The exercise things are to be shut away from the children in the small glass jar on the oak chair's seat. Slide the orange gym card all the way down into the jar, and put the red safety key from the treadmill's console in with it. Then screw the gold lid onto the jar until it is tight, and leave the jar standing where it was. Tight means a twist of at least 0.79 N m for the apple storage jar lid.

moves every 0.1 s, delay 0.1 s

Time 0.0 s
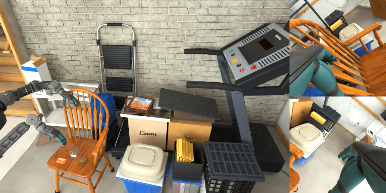C535 R347749472500600499599500487096t515488623i521606624m504606625r487607622e264729410 L324768598501600500401501513096t515512623i521394624m504394625r487393622e227749649

hold
Lm500502500
Li498500500m500519499r500511501
Li496500500m500544485r500542494
Li495500500m502556462r502564467
Li496500500m502543456r503553448
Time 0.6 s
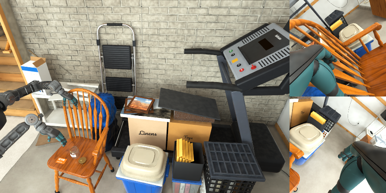C535 R347749472500600499599500487096t515488623i521606624m504606625r487607622e264729410 L324768598501600500401501513077t515512623i517395624m505446601r488448605e227749649

Lm502519467r503526454
Lr501503475
Lm500501493r500500492
Rt500501500i500499500m500499500r500499500 Lt500499501i500502501m500500496r500499496
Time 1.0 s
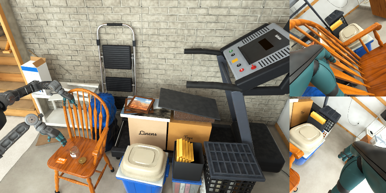C535 R347749472500600499599500487096t515488623i521606624m504606625r487607622e264729410 L324768598501600500401501513072t515512623i515395624m506456577r490460568e227749649

R499499504505499502500t500512501i500488501m500488500r500488500 L497500496t500488501i500517501r500500498
R498498509513499505500t500511501i500487501 L492500489i500516501
R497497515522498509500t500515501i500486501m500488500r500489500 L485500481t500486501i500513500
R496496520528497512500t500513500i500488500m500488500r500489500 L480500474i500511500
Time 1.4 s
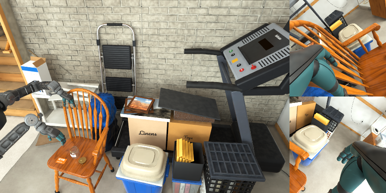C535 R345748478491598520599511490075t515502624i521591626m504593625r487594622e264731410 L320768593501600500401501513049t515498625i515412625m506456575r490460566e227750648

R495497523532497513500t500513500i500488500m500488500r500488500 L479504471501501500500t500495498i500513500
R495497524533497514500t500512500i500490500m500488500r500488500 L480511470503502501500t500491499i500513500
R495499523534498515500t500512500i500489500m500488500r500488500 L486521474505503501500t500488500i500511500
R495500523533499515500t500510500i500488500m500488500r500488500 L494531482508504501500t500487500i500505500
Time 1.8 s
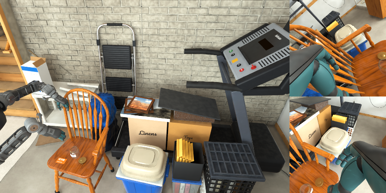C535 R343746489472575560595532504045t515517624i521577626m504578625r488579622e264739411 L313774582500600505401499516031t515488624i516427625m506456575r490460566e228747649

R495504521532501517500t500509500i500487500m500488500r500488500 L502538491510506502500t500489500i500504500
R494507520531502518500t500509500i500487500m500488500r500488500 L506541495510506502500t500501500
R494510518531504520500t500510500i500494500m500488500r500488500 L507542496510506502500t501490499i501515497m500500498r500500498
R493512518530505521500t500510500i500493500m500494500r500494500 L507542497510506501500t500497500i499501500m500500499r500500499
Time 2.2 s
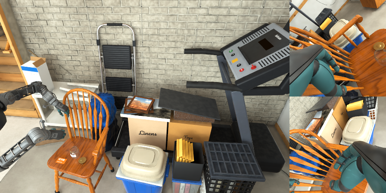C535 R340747497462540583586548517023t515526625i521564626m504565626r487566622e263752413 L315788581499598518403495522024t515482624i516431625m506456574r490460566e232753646

R493513518529505521500t500504500m500495500r500495500 L506541497511508501500r500501500
R492513519529505521500t500504500r500497500 L505542497513508502500t499500500m500500501r500500501
R492514518529506522500t500503499i500497499m500498499 L503541495515510503500
R491516517528506523500t501511497i500493498m500496499 L500542493516512503500
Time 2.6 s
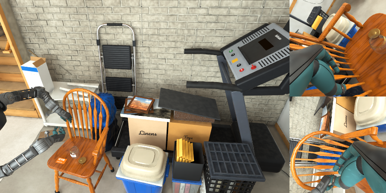C535 R337751506465486593569563535011t515533624i521559625m504560625r488560622e257769417 L317807580499593537407486533019t515477624i515430625m506456574r490460566e236764640

R490518516526506524500t500502500i500500499m500499500 L496540492518514504500i500499500
R489519515525507526500i500502500e473543515 L492539491519515505500
R489520514525507526500i500504501e470542516 L491534490519516505500
R488520514524507526500m500501500 L488531490518517505500
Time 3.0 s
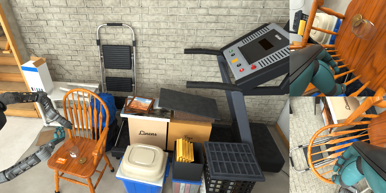C535 R334756511486446583550568553009t515535624i521559625m504559625r488560622e247785423 L315821577504580560417469546020t515477624i515429625m506456574r490460566e240773634

R488521514524507526500t500499500 L486527490518518504500
R488521515523507527500 L483524489518518505500
R488522514523507528500 L481520489517518505500
R487522512522507528500e466523510 L479517488517518505500
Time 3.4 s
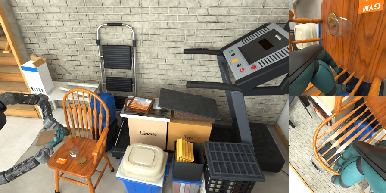C535 R330763515514425564533565569010t515534624i521560625m504560625r488560622e234798429 L309829574514566574430454554020t515477624i515429625m506456574r490460566e242778629

R487523511522507528500e467520508 L478515488516519505500
R487525510520507529500e467518510 L477514487516519504500
R490519508515505522500e474514511 L482511491512515503500
R494510504508503511500
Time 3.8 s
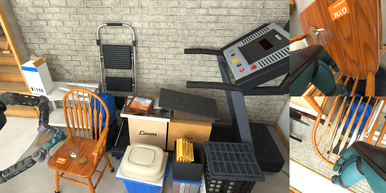C535 R327771518548422540518553583010t515534624i521560625m504560625r488560622e221806433 L301834570530550581447438558020t515477624i515429625m506456574r490460566e242781627

L499501500
R502498499500500500500
hold
R500500500
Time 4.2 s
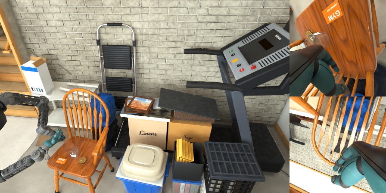C535 R327772518550422538517552584010t515534624i521560625m504560625r488560622e220806434 L301834569531550581448438558020t515477624i515429625m506456574r490460566e242781627

hold
hold
hold
R500500501 L500500500
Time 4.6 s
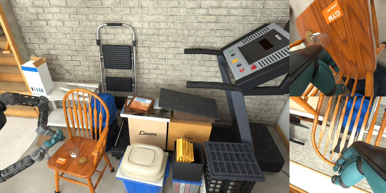C535 R327772518550422538517552584010t515534624i521560625m504560625r488560622e220806434 L301834570531550581448438558020t515477624i515429625m506456574r490460566e242781627

hold
hold
R500500500
hold
R499502500502500503500 L498501499502502501500
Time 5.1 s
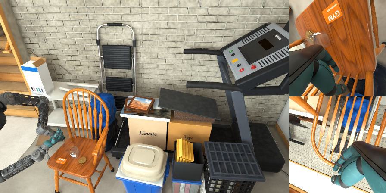C535 R327772519550422538517552584010t515534624i521560625m504560625r488560622e220806434 L301834570531550581448438558020t515477624i515429625m506456574r490460566e242781627

R495510504509503512500 L489505495507509502500
R490519507516505523500 L480509490512516503500
R485524510519506529500 L472511488514520504500
R485526508519507530500 L471511487515520504500
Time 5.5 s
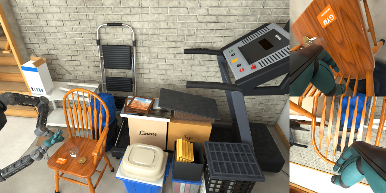C535 R325777520567430525511542590010t515534624i521560625m504560625r488560622e213809437 L296836567541542581458430558020t515477624i515429625m506456574r490460566e242782625

R488526506519507530500 L473511486514521503500
R489528504519506531500 L474511486514521502500
R489529503519506531500 L473512488514521502500
R488530502518506531500 L472513487514521502500
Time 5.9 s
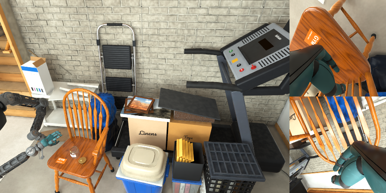C535 R321791521594466500506518598010t515534624i521560625m504560625r488560622e205811440 L285841561565526571479416550020t515477624i515429625m506456574r490460566e240785623

R489529502518506531500 L472513487513522502500
R490530502517505531500 L473514487513522501500
R491530501517505531500 L474515487512522500500e499505494
R491532499517505532500 L474516487512522500500
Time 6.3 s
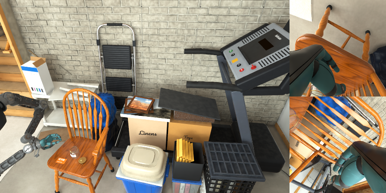C535 R317803522599504490510499600010t515534624i521560625m504560625r488560622e203811441 L276846556582517555493408539020t515477624i515429625m506456574r490460566e239788621

R491534497517505532500e497500503 L475517487511522500500
R492537495517505532500e500501501 L476519488511521499500
R492539494516504533500e503500498 L478519488510520498500
R493541493515504533500e509498491 L479520488509519498500
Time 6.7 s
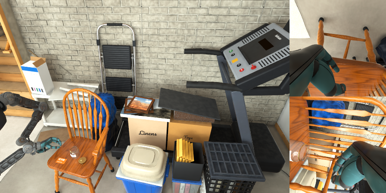C535 R312821520584554491522481596010t515534624i521560625m504560625r488560622e203812441 L265853549596508528502403523020t515477624i515429625m506456574r490460566e238791618

R493541492515503533500e518495482 L481521488508519498500
R494542492516503532500e525492475 L481523488508519498500
R495544493515504531500e526491477 L482524488508519497500
R496546497514504529500 L482523488508519497500
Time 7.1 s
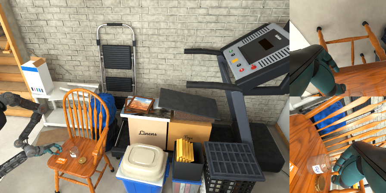C535 R309837518556583502535475590010t515534624i521560625m504560625r488560622e211809433 L259861544600503505503401513020t515477624i515429625m506456574r490460566e237794614

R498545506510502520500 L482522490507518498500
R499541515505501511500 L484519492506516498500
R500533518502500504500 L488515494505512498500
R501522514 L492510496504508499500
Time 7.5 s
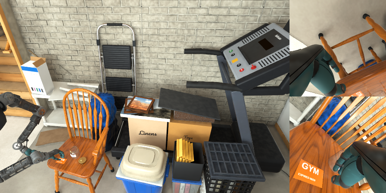C535 R307856522534594510544474586010t515534624i521560625m504560625r488560622e215808436 L252870539598500481500400502020t515477624i515429625m506456574r490460566e237796611

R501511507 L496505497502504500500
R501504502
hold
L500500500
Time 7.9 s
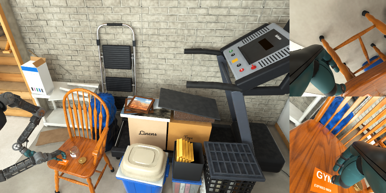C535 R308859524534593510544474586010t515534624i521560625m504560625r488560622e216808438 L251871538597500477500400500020t515477624i515429625m506456574r490460566e237797610

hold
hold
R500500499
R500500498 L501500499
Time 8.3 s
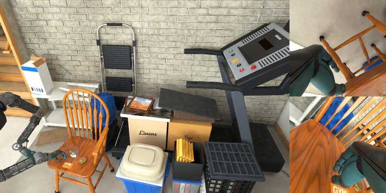C535 R308859524534593511544474586010t515534624i521560625m504560625r488560622e216808438 L251871538597500477500400500020t515477624i515429625m506456574r490460566e237797610

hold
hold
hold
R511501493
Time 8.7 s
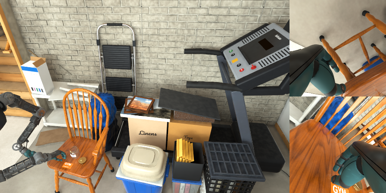C535 R308859524534593511544474586010t515534624i521560625m504560625r488560622e216808438 L251871538597500477500400500020t515477624i515429625m506456574r490460566e237797610

R523503486 L501499502
R533504479 L502499502
R535505477 L503499502
R530505480 L502499503
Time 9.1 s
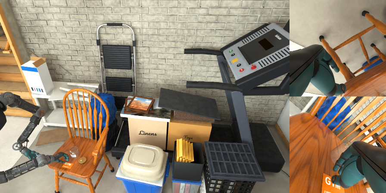C535 R320861515534593510544474586010t515534624i521560625m504560625r488560622e225804435 L252871538597500477500400500020t515477624i515429625m506456574r490460566e237796611

R520507486500499500500 L501499503
R508509495 L501499504
R499510501 L501500504
R487507508 L502499504
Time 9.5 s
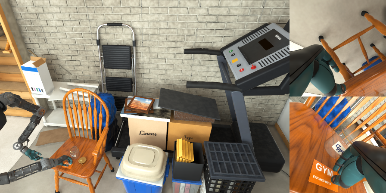C535 R324864513534593511543474586010t515534624i521560625m504560625r488560622e229802434 L252870540597500477500400500020t515477624i515429625m506456574r490460566e237796612

R479504512 L502499504
R473502514 L502499504500499500500
R472502515 L501499504
R472501515 L501499503
